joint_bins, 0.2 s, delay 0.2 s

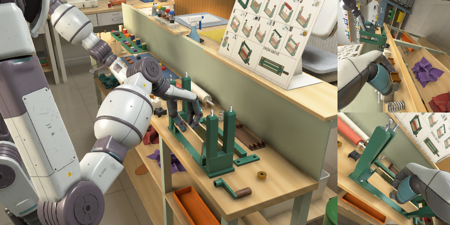R joints 14 21 -36 128 -12 -91 33, 497 -88 87, 8 -18 -98, 100 5 7, 1, tips 23 47 153, 32 68 154, 6 68 154. L joints 75 83 -116 107 21 14 -15, 487 430 20, 65 2 -76, -7 100 -4, 27, tips 22 -35 153, 30 -83 154, 6 -83 155. Torso joints 560. Base. Camera 77 -1001 672, 32 82 -47, 92 -38 -4

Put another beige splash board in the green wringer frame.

126 129 127 128 123 135 131 0 128 128 128 128 128 128 128 128 128 130 124 134 145 125 105 138 27 128 128 128 128 128 128 128 128 128 128 128 128 128
